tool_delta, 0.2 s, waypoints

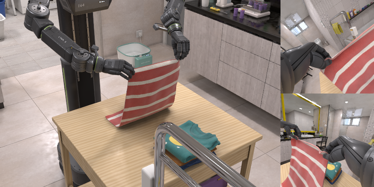R -44 642 1281, 65 66 37, 74 -45 -50, 0, tips 13 36 103, 18 47 106, 4 49 105, -10 43 103, -24 45 92. L 159 641 1418, -3 92 -38, -43 33 84, 0, tips 15 -37 103, 18 -48 105, 4 -47 105, -11 -42 102, -23 -45 92. Base. Camera 1776, 0 50 87, 100 1 0

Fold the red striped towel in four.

R499498501t502516493i498488496m500496499r500500500l500501500 L500501502t500485493i499510496m500504498r500500500 B500500500
